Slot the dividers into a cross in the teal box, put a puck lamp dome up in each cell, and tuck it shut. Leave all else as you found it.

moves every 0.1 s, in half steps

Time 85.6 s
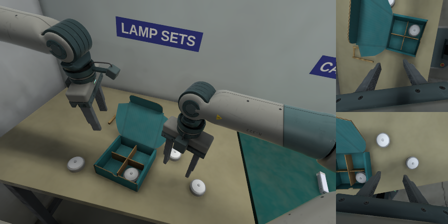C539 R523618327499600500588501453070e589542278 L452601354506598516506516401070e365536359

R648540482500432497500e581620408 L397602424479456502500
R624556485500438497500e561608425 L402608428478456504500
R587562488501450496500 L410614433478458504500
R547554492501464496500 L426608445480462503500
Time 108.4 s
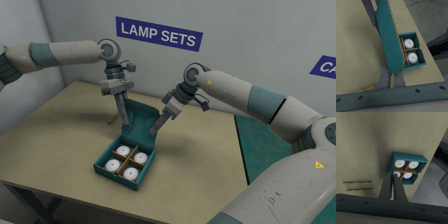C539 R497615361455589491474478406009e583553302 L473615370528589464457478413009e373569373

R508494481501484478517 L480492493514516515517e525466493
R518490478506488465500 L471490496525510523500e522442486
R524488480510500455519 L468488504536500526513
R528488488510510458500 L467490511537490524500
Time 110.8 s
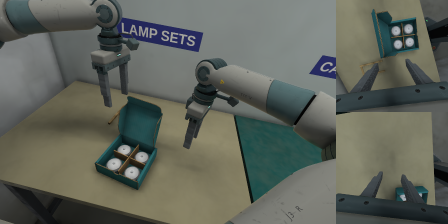C539 R533614353499600490450491414059e584543291 L465589374505600493463495407085e378541363

L593418463512498504500e610442463
L599462460512498504500e610464470
L597516464512498504500e599488482
R496498499 L577556471509498504500e575510495
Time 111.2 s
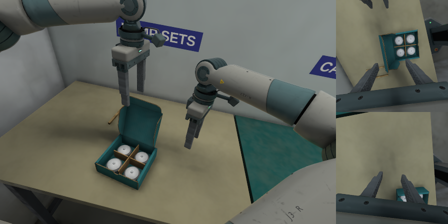C539 R534614353500600490449492414059e584543291 L481584368502600500464500407085e395534358

L547570482508498503500
R496498499 L521556491
L506532495503500500500
hold
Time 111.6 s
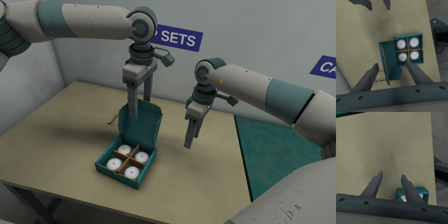C539 R534614353500600490449492414059e584543291 L485593367501600502464502407085e401536358

hold
hold
hold
L499520502
L498540503501498498500
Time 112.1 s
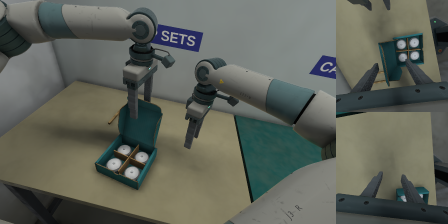C539 R534614353500600490449492414059e584543291 L486593367501600502464503407085e401537358

L495548497
L491538481
L483516456e486494500
L474498430
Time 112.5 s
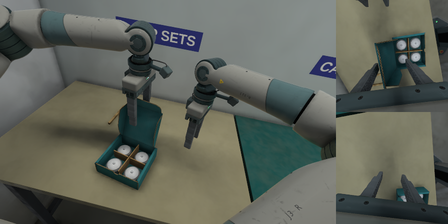C539 R534614353500600490449492414059e584543291 L485600365501600503465503406085e399539360

L467492415
R493500500502500501500 L465498411
R469520512506496512500 L466510417
R440546529512492521500 L468520421e485488494
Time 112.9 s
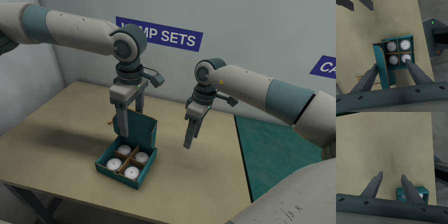C539 R532615353498600491449492414059e584543291 L480600351502600503465504406085e394535359

R408572543520488534500 L472530426
R384588550527486541460e517564532 L473536431
R363594547532484548460e520574531 L474544437
R357590543534484549460e517576532 L476548441
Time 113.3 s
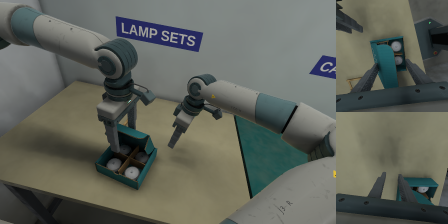C539 R516628361479598503458494410023e586552296 L475606340502600504465504406085e392534358

R370572528530486544477e513568526 L478556448
R396550515524490535500 L483560456
R433526504517494522500 L485562462
L488560469
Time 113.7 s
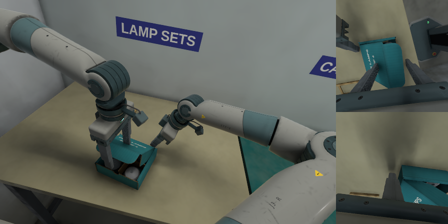C539 R498638365459590515465499406000e588561300 L473615333502600503465504406085e393536359

L491544479
R494500498
hold
hold
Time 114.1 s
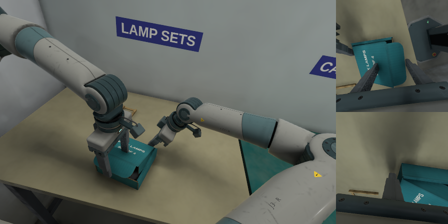C539 R497639365457589516465500406000e588562300 L472621330502600503465503406085e394538360

hold
R496498492 L501502506503500500500
R493498483 L502504514506500499500
R492498480 L507504522516500494500
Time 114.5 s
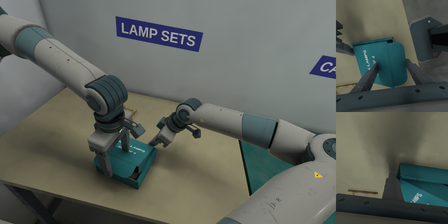C539 R496639364457589516465500406000e588562300 L472621331502600505465505407085e394538360

R494498484 L507504527526500491500
L510508531527500490500e504476483
R496498492 L512516535523500492500
L513524536515500493500
